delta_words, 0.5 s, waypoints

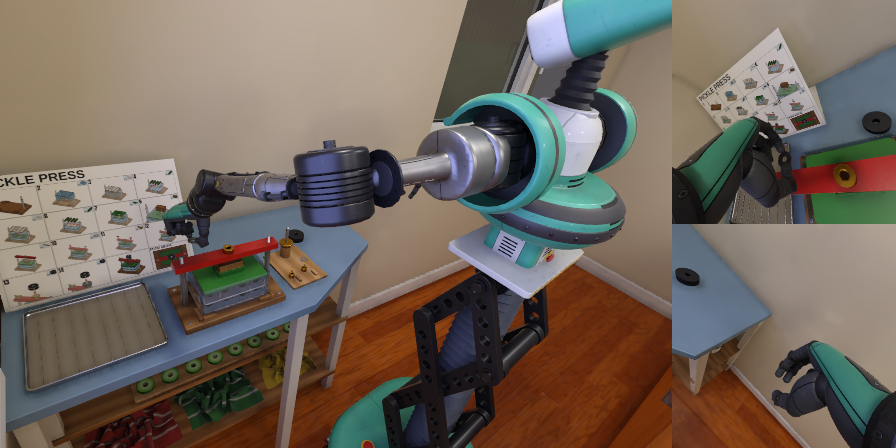R 339 565 1194, 0 100 -1, -77 0 64, 18, tips 15 30 125, 24 63 125, 6 63 126, -10 40 66, -21 39 60. L -255 537 719, -1 100 0, 82 1 -58, 8, tips 18 -30 106, 18 -63 108, 6 -44 64, -10 -42 57, -22 -41 52. Base. Camera 718, 8 52 85, 99 -15 0

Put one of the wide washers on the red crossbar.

R open 1t500499500m500501500r500500500l500500500 L left 17 down 6 near 50 tipaway 0 close 8t500497499i501505498m500500500r500500500l500500500 B500500500
